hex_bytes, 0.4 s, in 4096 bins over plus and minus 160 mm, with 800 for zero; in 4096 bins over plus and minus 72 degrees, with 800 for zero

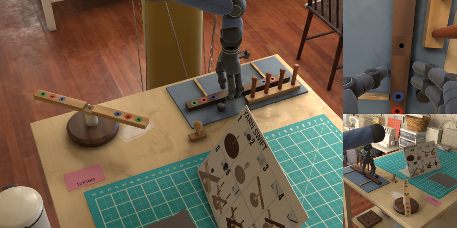R 190 1220 1422, 0 100 0, 40 0 -92, 45, tips 0 -34 176, 15 33 178, -15 33 178. Base. Camera 2163, -1 69 73, 100 2 0

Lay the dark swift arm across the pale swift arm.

8017F98917FC803800E148008558018007AB8018007B3801800800800
